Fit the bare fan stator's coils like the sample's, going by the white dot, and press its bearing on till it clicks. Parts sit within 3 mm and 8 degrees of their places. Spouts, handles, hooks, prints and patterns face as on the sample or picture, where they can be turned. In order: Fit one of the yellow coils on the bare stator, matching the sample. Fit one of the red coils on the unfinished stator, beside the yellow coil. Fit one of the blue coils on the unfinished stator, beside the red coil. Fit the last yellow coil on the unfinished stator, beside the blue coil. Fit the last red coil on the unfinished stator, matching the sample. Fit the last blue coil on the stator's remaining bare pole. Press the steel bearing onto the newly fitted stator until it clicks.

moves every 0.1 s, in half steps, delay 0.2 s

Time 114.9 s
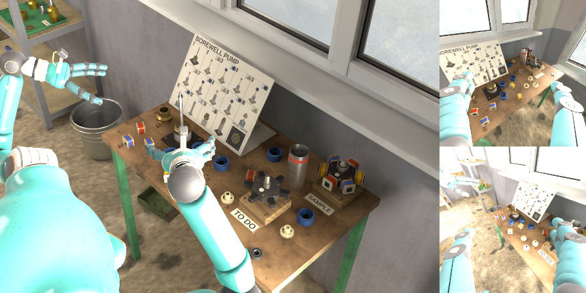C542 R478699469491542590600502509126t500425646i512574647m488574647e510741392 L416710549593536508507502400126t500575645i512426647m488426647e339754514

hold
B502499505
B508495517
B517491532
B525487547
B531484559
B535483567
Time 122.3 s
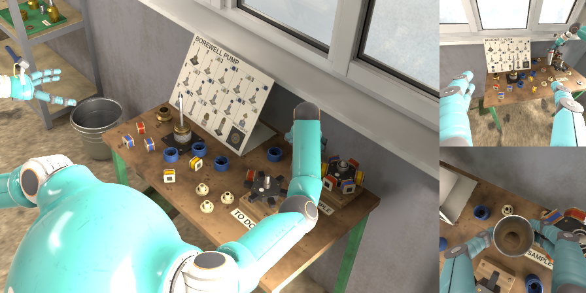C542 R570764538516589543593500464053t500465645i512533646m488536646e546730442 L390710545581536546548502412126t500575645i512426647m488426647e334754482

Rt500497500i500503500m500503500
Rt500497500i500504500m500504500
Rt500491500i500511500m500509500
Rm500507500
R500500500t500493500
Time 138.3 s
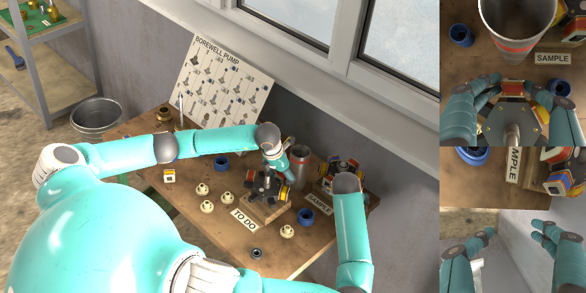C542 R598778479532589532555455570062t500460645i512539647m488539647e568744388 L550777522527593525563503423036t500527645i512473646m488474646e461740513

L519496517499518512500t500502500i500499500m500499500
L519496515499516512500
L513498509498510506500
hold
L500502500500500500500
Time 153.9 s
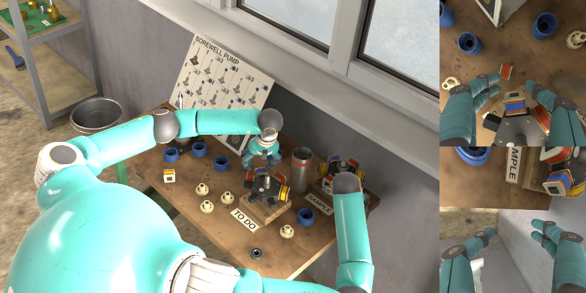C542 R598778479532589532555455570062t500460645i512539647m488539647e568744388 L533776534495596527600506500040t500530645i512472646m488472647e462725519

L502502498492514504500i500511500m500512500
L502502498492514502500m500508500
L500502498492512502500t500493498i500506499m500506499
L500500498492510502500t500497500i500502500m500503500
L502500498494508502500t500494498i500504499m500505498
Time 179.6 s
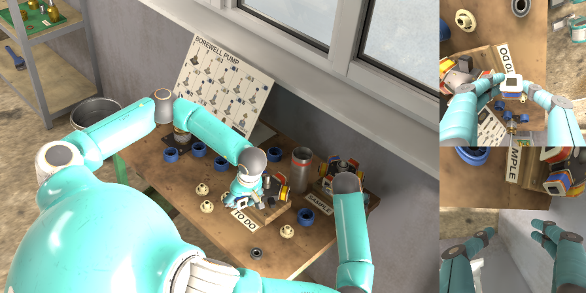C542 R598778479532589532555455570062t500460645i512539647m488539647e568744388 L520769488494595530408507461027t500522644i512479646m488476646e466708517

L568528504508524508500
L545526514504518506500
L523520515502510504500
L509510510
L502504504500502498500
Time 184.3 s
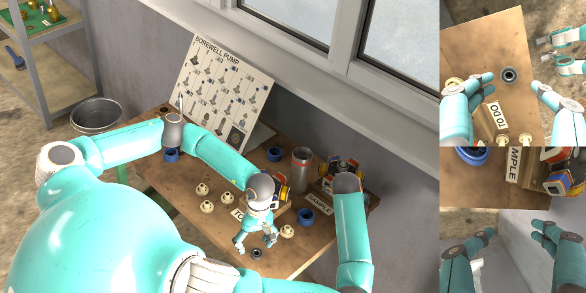C542 R598778479532589532555455570062t500460645i512539647m488539647e568744388 L526787465500600500409500459061t500540645i512461646m488461647e469723511

L508540500t500488500i500512500m500512500
L506534500t500488500i500512500m500512500
L504520500t500488500i500512500m500513500
Lt500488500i500512500m500512500
Lt500499500i500501500m500502500
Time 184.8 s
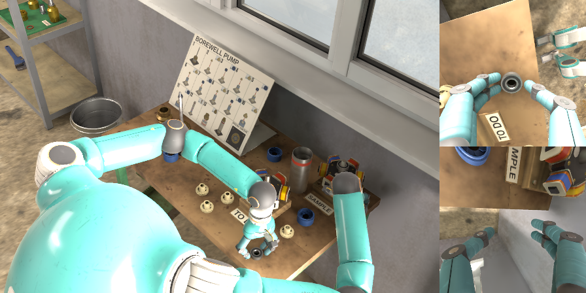C542 R598778479532589532555455570062t500460645i512539647m488539647e568744388 L528795465500600500409500459035t500527645i512474647m488474647e469726509

Lt500496498i500502499m500504498
Lt500491496i500505497m500507497
Lt500489496i500507497m500509497
Lt500489497i500508498m500510498
Li500508498m500510498
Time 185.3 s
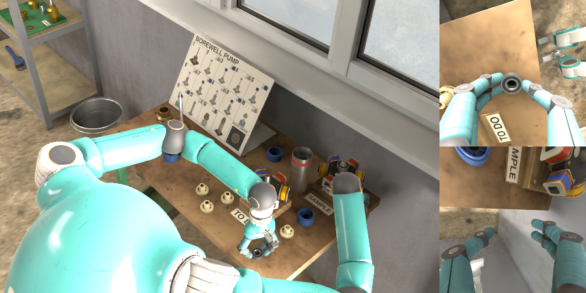C542 R598778479532589532555455570062t500460645i512539647m488539647e568744388 L528795465500600501409501459029t500523645i512477646m488476646e469727509

L498500500t500487495i500510497m500512497
L498494502t500478491i500517494m500519494
L500482508t500473487i500522492m500523491
L503462520
L506446532
L511432548500500502500m500523492
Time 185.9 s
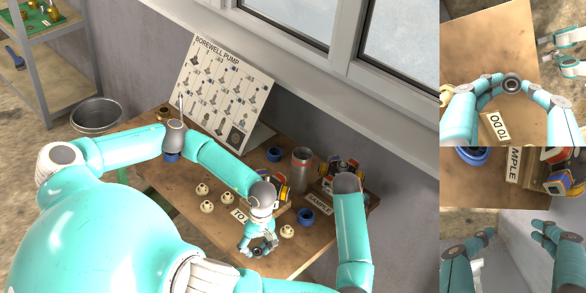C542 R598778479532589532555455570062t500460645i512539647m488539647e568744388 L528793466500600500409500459027t500522645i512478646m488477646e469726510

L515424557
L517420563
L517422565
L518426569
L518430575
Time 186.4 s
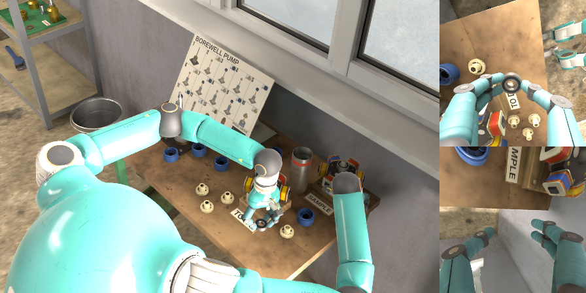C542 R598778479532589532555455570062t500460645i512539647m488539647e568744388 L531775479499600500409500459026t500521644i512478646m488477646e467715515

L518440581500502500500
L517454585
L510476580
L508494568
L505506548
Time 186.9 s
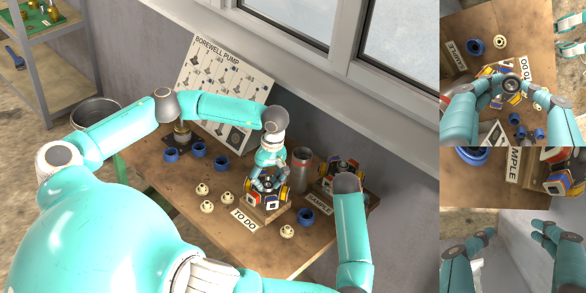C542 R598778479532589532555455570062t500460645i512539647m488539647e568744388 L536757499499600500408499460026t500521644i512478646m488477646e464705518

L503510528
L501506512
L500502502
hold
hold
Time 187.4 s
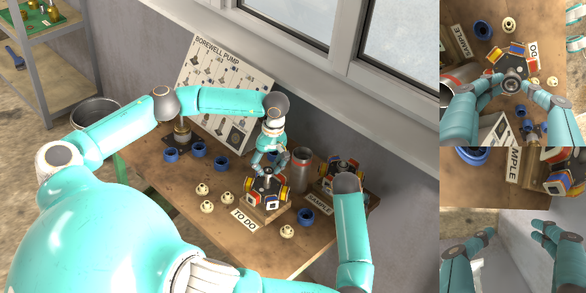C542 R598778479532589532555455570062t500460645i512539647m488539647e568744388 L537758511499600500408499460026t500521644i512478646m488477646e464705519

L500506498502500498500
L500512498504500496500
L500514500
L500516500
L500518500
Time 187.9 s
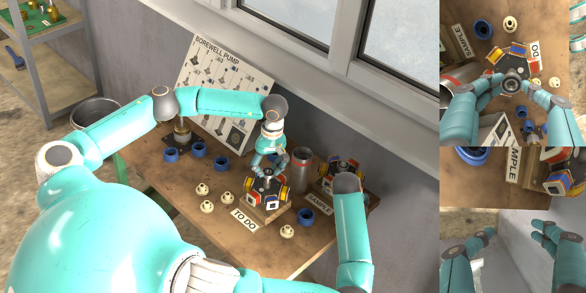C542 R598778479532589532555455570062t500460645i512539647m488539647e568744388 L537759511501600502408502460026t500521644i512478646m488477646e463706519

L500520500
L500524500
L500528500
L500528500
L500524500
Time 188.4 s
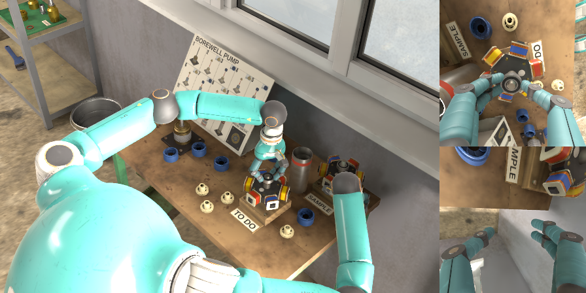C542 R598778479532589532555455570062t500460645i512539647m488539647e568744388 L537765511501600502408502460026t500521644i512478646m488477646e463709520

L500520500
L500526500500500500500
L500528500
L500532500
hold
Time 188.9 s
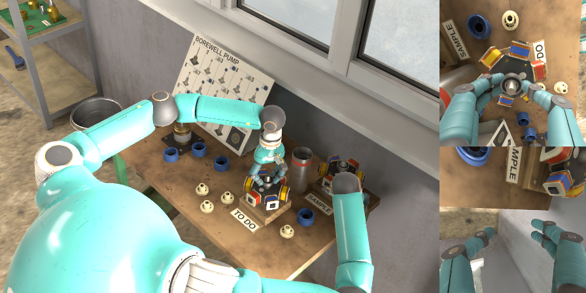C542 R597778479532589532555455570062t500460645i512539647m488539647e568743388 L537768511502600502408503460026t500522644i512479645m488478646e462711520

hold
hold
L500514500
L500504500
L500500500
L500496500
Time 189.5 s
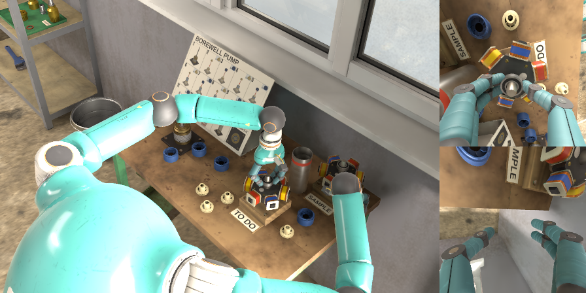C542 R597778479532589532555455570062t500460645i512539647m488539647e568744388 L537769511502600502408503460026t500522644i512479645m488478646e462711520

L500496500
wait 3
Lt500479492i500516495m500517495
Lt500493498i500505499m500506499
Lt500501500i500499500m500499500
Lt500502500i500498500m500498500
Lt500503500i500497500m500497500
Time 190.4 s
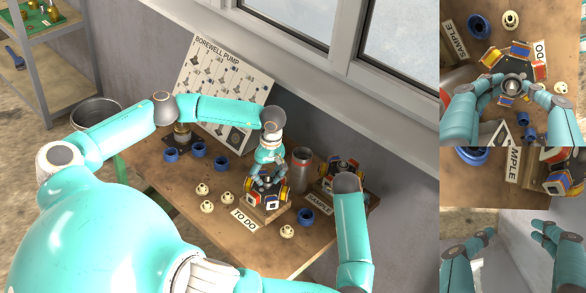C542 R598778479532589532555455570062t500460645i512539647m488539647e568743388 L537768511502600502408502460028t500523645i512478646m488478647e462711520

Lt500503500i500496500m500496500
Lt500511500i500488500m500488499
Lm500490500
hold
hold
L500500500
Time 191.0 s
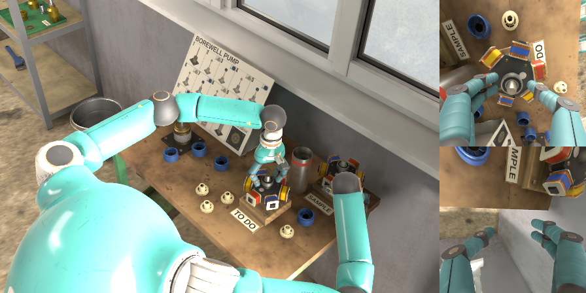C542 R598778479532589532555455570062t500460645i512539647m488539647e568743388 L537768511501600502408502460050t500534645i512467646m488466646e463710520

L500492500502498498500i500500501
L500480500502498494500i500500501
L492462498503500488500
L480450497507500482500
L456454492509498478500e433486550
L431466488511498473500
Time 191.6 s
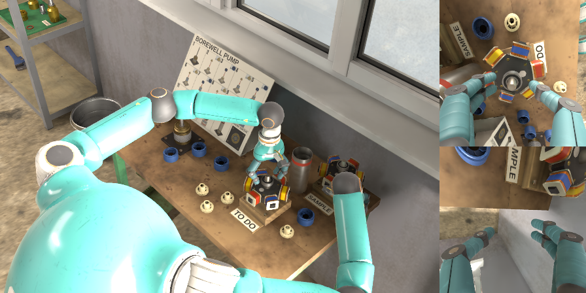C542 R598778479532589532555455570062t500460645i512539647m488539647e568744388 L537763510506600504409507460054t500536645i512465647m488465647e460708522

L411482485511498471500
L403494481511498471500
L409502481511498475500
L423504484509498480500
L445502489505500486500
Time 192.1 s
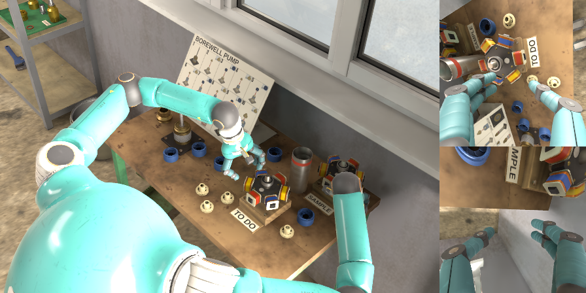C542 R598778479532589532555455570062t500460645i512539647m488539647e568743388 L518755508531594514415534460054t500536645i512465647m488465647e436706537

L466500494502500494500
L484498497500500498500
L494500498
hold
hold
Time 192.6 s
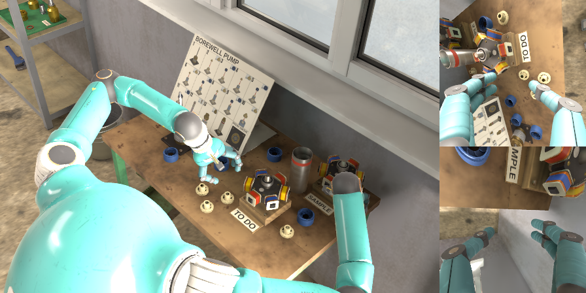C542 R598778479532589532555455570062t500460645i512539647m488539647e568743388 L505755505542589518420546461054t500536645i512465647m488465647e423707541

hold
hold
hold
hold
hold
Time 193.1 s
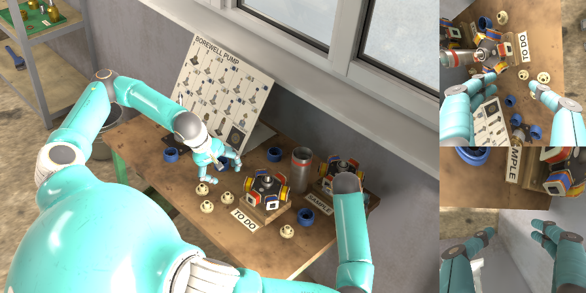C542 R598778479532589532555455570062t500460645i512539647m488539647e568743388 L505755505542589518420546461054t500536645i512465647m488465647e423707541

hold
hold
hold
hold
hold
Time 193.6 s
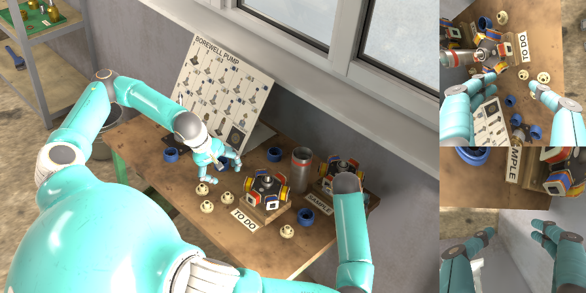C542 R598778479532589532555455570062t500460645i512539647m488539647e568743388 L505755505542589518420546461054t500536645i512465647m488465647e423707541

done
